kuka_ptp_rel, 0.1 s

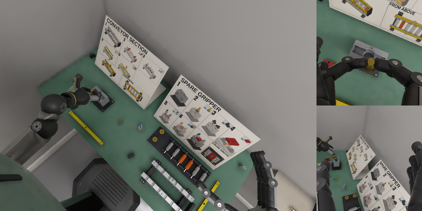R joints -15 45 46 130 -66 37 136, 415 -261 496, 43 90 -7, 87 -39 29, 126, tips 0 -75 145, 23 74 147, 0 74 147, -23 74 147. L joints -34 -1 -1 137 25 -60 81, 403 305 158, 64 19 -75, 30 -96 1, 7, tips 0 15 129, 23 -78 145, 0 -9 131, -23 -78 145. Torso joints 923. Base. Camera 283 -101 888, 35 16 -92, 64 -76 11

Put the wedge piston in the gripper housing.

R: PTP_REL {A1 -0.02, A2 -0.06, A3 0.07, A4 0.15, A5 0.00, A6 -0.03, A7 0.08}
L: PTP_REL {A1 1.25, A2 -0.56, A3 -0.20, A4 -1.21, A5 1.71, A6 0.55, A7 -0.97}
L: GRIP(0.0)
